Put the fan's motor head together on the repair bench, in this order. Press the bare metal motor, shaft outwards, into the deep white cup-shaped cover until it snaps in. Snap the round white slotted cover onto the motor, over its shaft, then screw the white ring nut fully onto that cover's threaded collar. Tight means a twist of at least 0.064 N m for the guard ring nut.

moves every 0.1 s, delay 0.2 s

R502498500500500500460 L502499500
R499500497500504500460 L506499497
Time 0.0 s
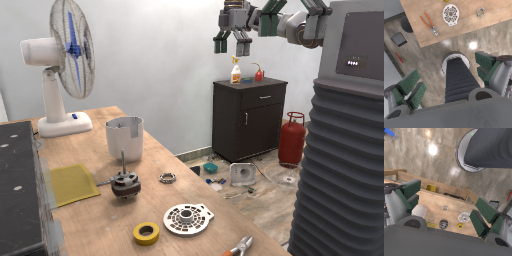C520 R532524498500600500551500414112e561491591 L549505405500600500449500586112e633465350

R494503492500509500460 L513499493
R488506486500517500460e489487487 L523498488
R483509480501524499460 L532498483
R479511475500530499478 L539498479
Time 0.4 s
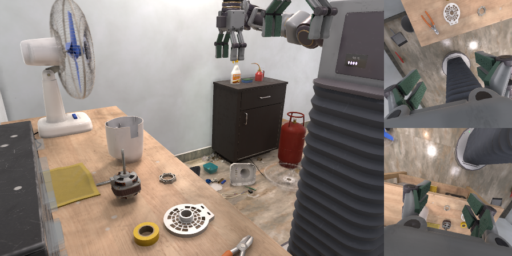C520 R530525496501600500543500410072e560489590 L552505403500600499449500586112e635465348

R476512473500533499500 L543499476
R474514473500535499500 L543499477e537507481
R474514473499535499500e484479471 L538498480e534506485
R473514474499535499500 L530498485e526506489
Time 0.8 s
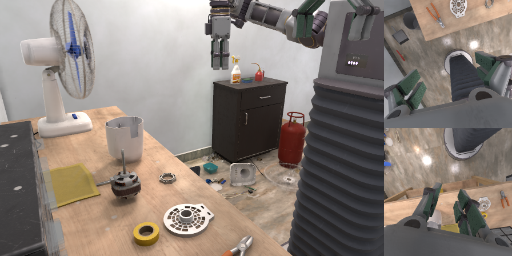C520 R520531485503600500500500400040e553481582 L568505394499600500449500586112e648467339

R473513473499535500500 L522498490e517505493
R473514473499536500500 L513499494e509503496
R473514473498535500500e483499470
R472515473498536500500e480513472
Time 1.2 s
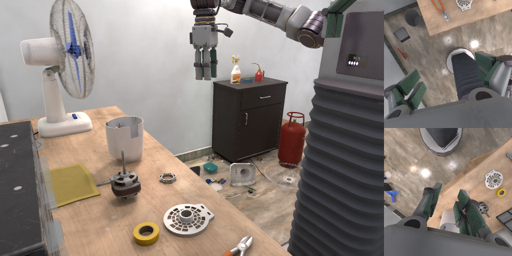C520 R508538474505600498451501413040e547473569 L579505388499600500449500586112e661470334

R473515474498535499500e481515472
R473514474498535500500e485505470
R473513473498536500500e488500468
R474513473498536501500e489500467
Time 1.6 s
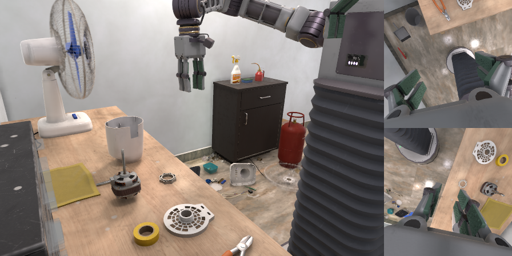C520 R496545462505600494414501449040e539475558 L580505388500600500449500586112e662470334

R474514473498535501500e490501465
R473513473498535501500
R472513473497536501500
R473514474497535501500
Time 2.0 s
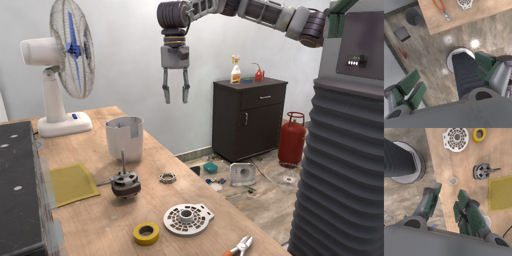C520 R484551451501600491400501498040e535475544 L580505388500600500449500586112e662470334

R473514474498535502500
R473513474499535502500
R473513474499535502500e496517458
R472514474498535502500
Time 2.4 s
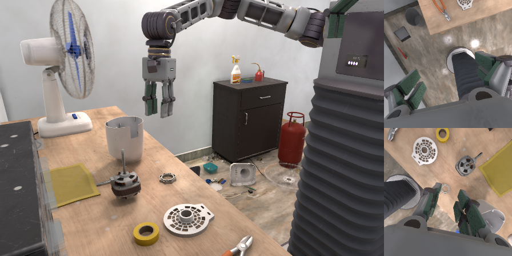C520 R472558439495599490412500548040e532478529 L580505388500600500449500586112e662470334

R472515474498536502500
R475515476499533503500
R479517480500528503500
R483518485499522502500
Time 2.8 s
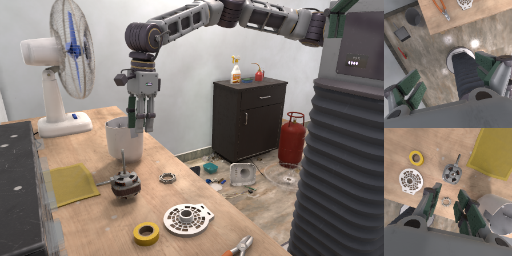C520 R460565428489599492447501585040e530485511 L580505388500600500449500586112e662470334

R490516492499513502500 L502498501
R496511498500506502500
R500505502500502501500
R501501502
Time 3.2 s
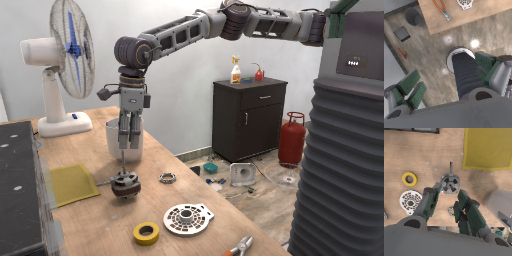C520 R453573422485599496471500596040e533494495 L580505387500600500449500586112e662470334

hold
hold
hold
hold
hold
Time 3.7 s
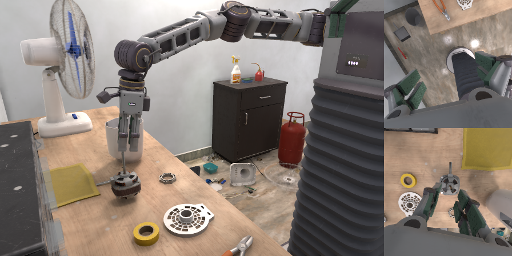C520 R453574422485599496472500596040e533496494 L580505388500600500449500586112e662470334

R503497503 L502498502
R504496504
hold
hold
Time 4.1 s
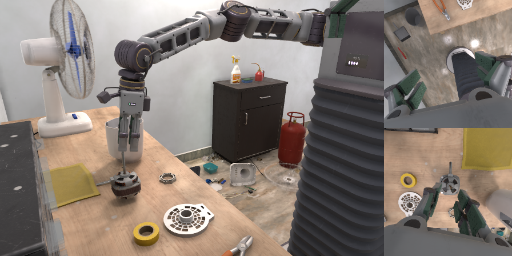C520 R453574422485599496472500596040e533495495 L580505388500600500449500586112e662470334

L501498501
hold
R502500501500500500488
R501506502
R500515503
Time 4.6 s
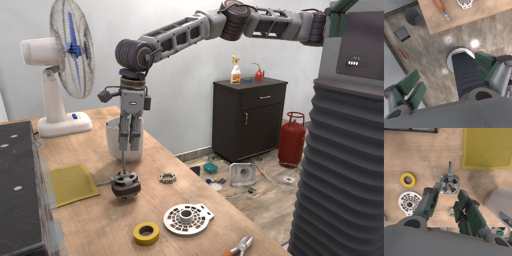C520 R454574422485599496472500596040e532495496 L580504388500600500449500586112e662470334

R500524504
R500529504
R499528504
R499524504
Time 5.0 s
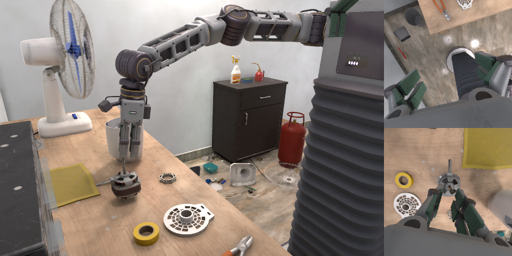C520 R453582423485599496472500596028e533499494 L580504388500600500449500586112e662470334

R501518503
R502513501
R502509501
R503507502
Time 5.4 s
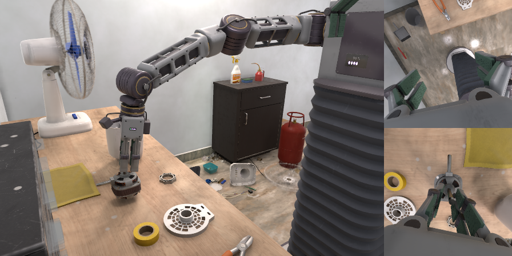C520 R452592424485599496472500596028e533506492 L580504388500600500449500586112e662470334

R503503503
R502500502
hold
R503498502500500500472
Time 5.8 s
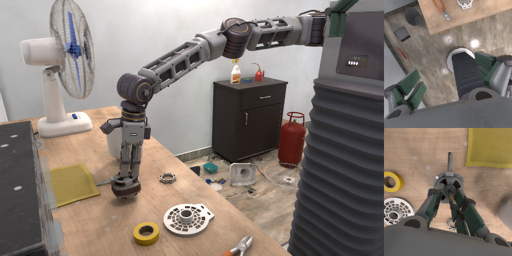C520 R452595423485599496472500596028e534509491 L580504388500600500449500586112e662470334

hold
hold
hold
hold
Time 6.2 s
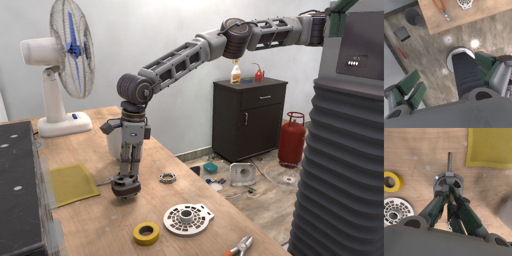C520 R452595423485599496472500596007e534509491 L580504388500600500449500586112e662470334

hold
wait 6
R503489502
R502479503
R500463506499495501500
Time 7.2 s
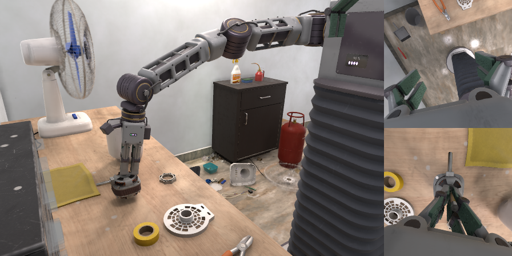C520 R452595424485599496472500596007e534509491 L580504388500600500449500586112e662470334

R499452511499489502500
R498445518499482502500 L504498502500500500500
R496447524499476501500
R494451526499473500500
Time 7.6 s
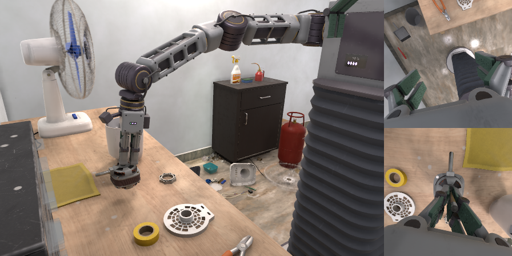C520 R452586426486599495465500594007e532501497 L580505388500600500449500586112e662470334

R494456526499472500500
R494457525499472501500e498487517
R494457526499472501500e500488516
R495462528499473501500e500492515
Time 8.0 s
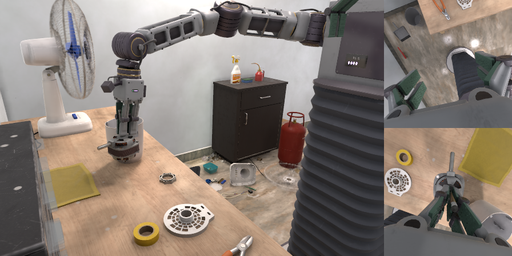C520 R449568436489599490433500574007e529492510 L580504388500600500449500586112e662470334

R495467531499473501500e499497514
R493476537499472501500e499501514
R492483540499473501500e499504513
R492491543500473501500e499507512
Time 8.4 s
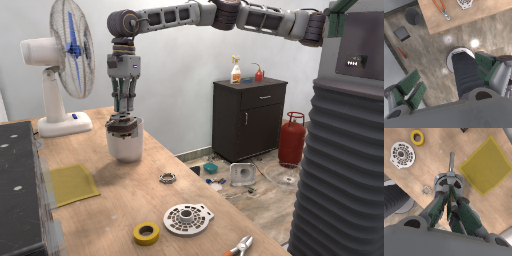C520 R446555448494599486409500542007e529487520 L580505388500600500449500586112e662470334

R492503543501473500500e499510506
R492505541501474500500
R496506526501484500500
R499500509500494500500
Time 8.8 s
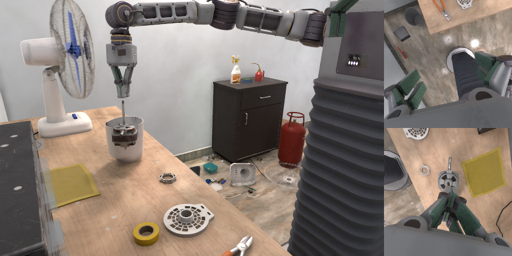C520 R442550465499599484400499504000e529488528 L580504388500600500449500586112e662470334

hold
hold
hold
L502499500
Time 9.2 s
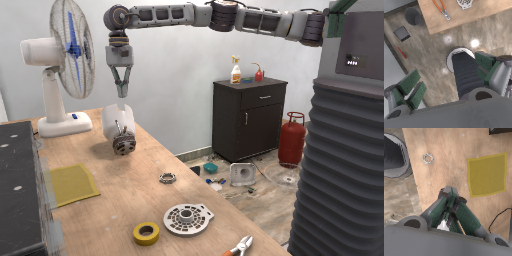C520 R440552472502599484401500489000e529490530 L580505388500600500449500586112e662470334

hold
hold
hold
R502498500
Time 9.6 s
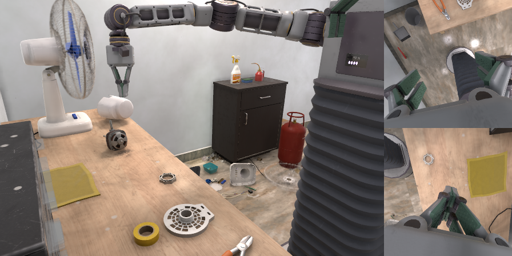C520 R440552472502599484401500489000e529489530 L580505388500600500449500586112e662470334

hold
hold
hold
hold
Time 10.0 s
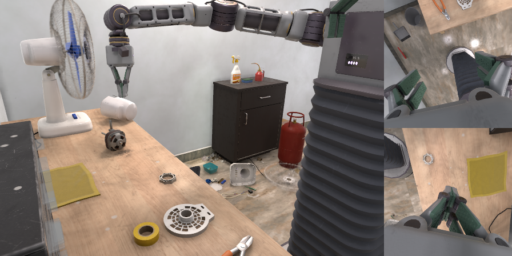C520 R440552472502599484401500489000e529489530 L580505388500600500449500586112e662470334

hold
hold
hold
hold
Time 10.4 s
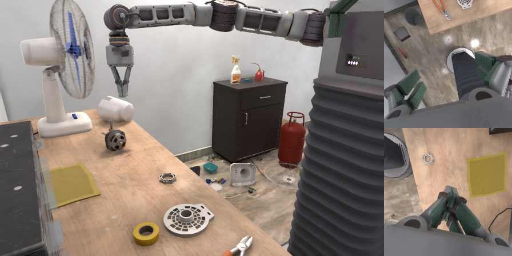C520 R440552472502599484401500489000e529489530 L580505388500600500449500586112e662470334

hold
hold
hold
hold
